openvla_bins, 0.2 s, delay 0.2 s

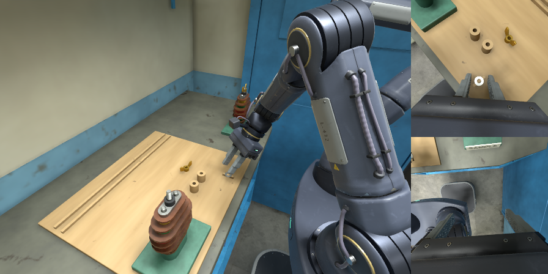R 389 -195 742, -2 83 56, 42 -50 76, 110. L 78 94 707, -49 80 34, -33 -53 78, 35. Base. Camera 534, 2 -83 -56

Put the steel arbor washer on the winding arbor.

128 128 128 128 128 128 255 128 134 132 128 128 127 80 128 128 128
